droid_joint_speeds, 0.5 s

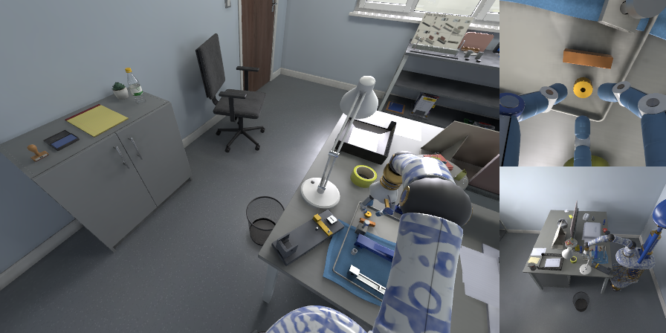R joints -6 58 -5 65 4 58 -74, 654 27 49, -1 -1 -100, 26 97 -2, 38, tips 0 -27 147, 23 13 147, -24 13 147. Torso joints 478. Base. Head 31 46. Camera 9 193 763, 59 36 -72, 52 -85 0

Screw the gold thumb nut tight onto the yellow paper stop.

[0.00, 0.10, 0.01, -0.01, 0.00, -0.09, 0.00, 0.73, 0.000, 0.000, 0.000, 0.000, 0.000, 0.000, 0.000, 0.000, 0.000, 0.000, 0.000, 0.000, 0.000, 0.00, 0.00]
